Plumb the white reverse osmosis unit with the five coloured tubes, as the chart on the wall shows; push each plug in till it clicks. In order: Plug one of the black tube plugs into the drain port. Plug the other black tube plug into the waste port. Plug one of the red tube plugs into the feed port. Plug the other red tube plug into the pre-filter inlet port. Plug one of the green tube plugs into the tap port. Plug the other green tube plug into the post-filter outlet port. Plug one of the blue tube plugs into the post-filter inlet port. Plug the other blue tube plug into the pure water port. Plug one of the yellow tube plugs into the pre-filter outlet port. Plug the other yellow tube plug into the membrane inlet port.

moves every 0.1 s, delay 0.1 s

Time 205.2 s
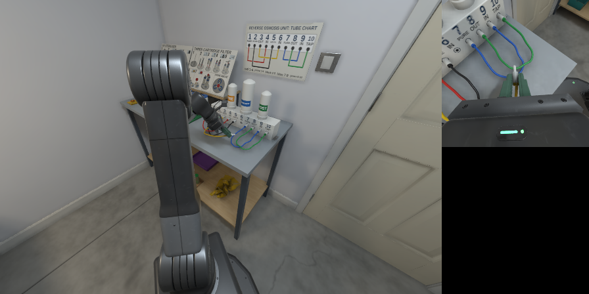C539 R510610412562577512521499402012e471521325

R509503543501469501500
R516507546501472500500
R521509548501476500500
R523511544501482501500
R522511537501487500500
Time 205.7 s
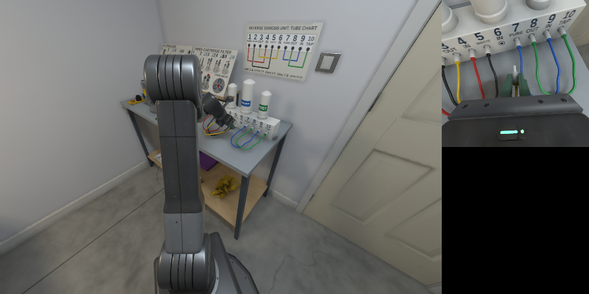C539 R515613436547578543568499427012e476525331

R517510527500492500500
R512508517500496500500
R506504508
hold
hold
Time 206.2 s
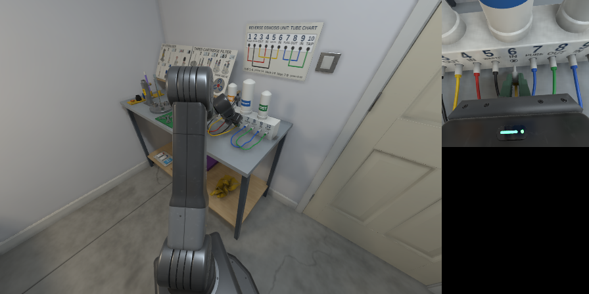C539 R523618449540578549578499437012e481531341

R500499498
hold
hold
R502499502
R504499505
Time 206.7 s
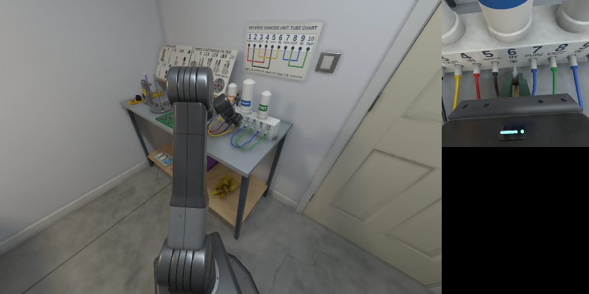C539 R523618449540578549577500437012e481531341

R505500506
R505499506
R506499506
R507498507
R508499508501500500500
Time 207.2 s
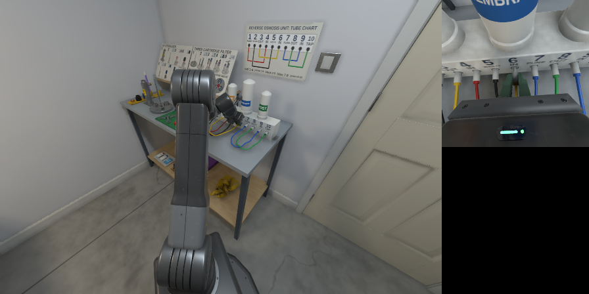C539 R526618453540578548577499437012e482533344

R507499508
R507499507
R505499505
R504499504
hold
R501499501
